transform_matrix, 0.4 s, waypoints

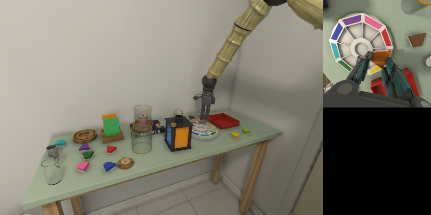R 769 -183 78, 0 -1 -100, 53 -85 0, 37. Base. Camera 254 628 474, 71 -61 -35, -64 -76 2
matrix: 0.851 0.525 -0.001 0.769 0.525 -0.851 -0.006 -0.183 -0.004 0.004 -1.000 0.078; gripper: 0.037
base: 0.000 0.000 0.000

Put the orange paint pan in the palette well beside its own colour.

matrix: 0.850 0.527 -0.002 0.769 0.527 -0.850 -0.002 -0.182 -0.003 0.000 -1.000 0.071; gripper: 0.031
